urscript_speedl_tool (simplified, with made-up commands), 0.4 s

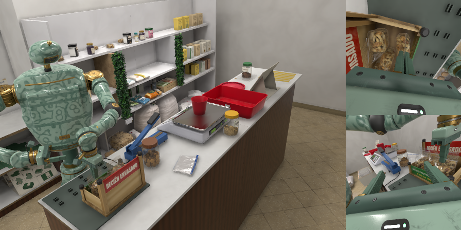R -586 734 1134, 96 4 29, 29 -1 -96, 100. L -409 794 1013, 0 100 0, -79 0 62, 2. Base. Camera 942, -2 44 90, 100 5 0

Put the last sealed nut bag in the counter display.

right: speedl(in_tool([0.000, 0.000, 0.000, 0.00, 0.00, 0.00]), a=5)
right: rq_move(23)
left: speedl(in_tool([0.000, 0.001, 0.007, 0.00, 0.00, 0.00]), a=5)
left: rq_move(254)
set_base([0.000, 0.000, 0.000])
